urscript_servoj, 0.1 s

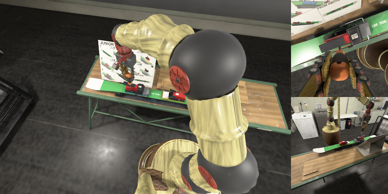R joints -38 9 26 86 1 59 60, 479 363 246, -2 1 -100, -37 -93 0, 31. Torso joints 254. Base. Camera 40 205 867, 46 6 -89, 14 -99 0
servoj([-0.6714, 0.1631, 0.4472, 1.5091, 0.0187, 1.0240, 1.0423])
rq_move(195)
set_torso([0.254])
set_base([0.000, 0.000, 0.0000])

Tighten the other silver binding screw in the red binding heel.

servoj([-0.6744, 0.1506, 0.4316, 1.5031, 0.0174, 1.0605, 0.9350])
rq_move(213)
set_base([0.000, 0.000, 0.0001])
